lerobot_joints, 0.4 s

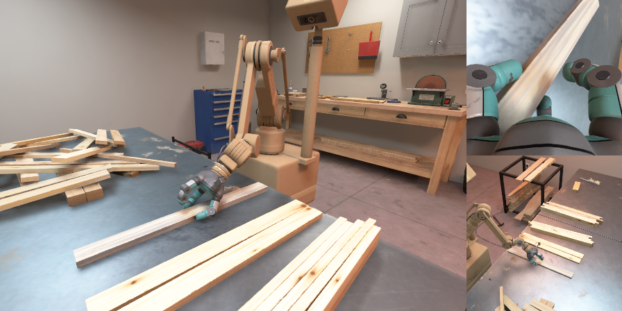R joints -31 44 155 -35 46 105, 631 252 36, 81 0 -59, 29 -87 41, 57, tips 0 -40 119, 31 18 118, -35 20 119. Torso joints 10. Camera 929 823 404, -59 -74 -32, -78 63 0
{"j1.pos": -30.7, "j2.pos": 43.9, "j3.pos": 155.0, "j4.pos": -35.2, "j5.pos": 45.8, "j6.pos": 105.3, "grip.pos": 43, "thumb_x.pos": 0.0, "thumb_y.pos": -40.2, "thumb_z.pos": 119.0, "index_x.pos": 30.7, "index_y.pos": 17.7, "index_z.pos": 118.0, "middle_x.pos": -35.3, "middle_y.pos": 20.4, "middle_z.pos": 119.2, "t1.pos": 9.9}

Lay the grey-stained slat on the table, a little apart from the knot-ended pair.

{"j1.pos": -30.7, "j2.pos": 40.0, "j3.pos": 151.6, "j4.pos": -35.2, "j5.pos": 45.8, "j6.pos": 105.3, "grip.pos": 56, "thumb_x.pos": 0.0, "thumb_y.pos": -49.3, "thumb_z.pos": 119.9, "index_x.pos": 43.1, "index_y.pos": 24.3, "index_z.pos": 119.7, "middle_x.pos": -42.6, "middle_y.pos": 25.1, "middle_z.pos": 120.1, "t1.pos": 9.9}
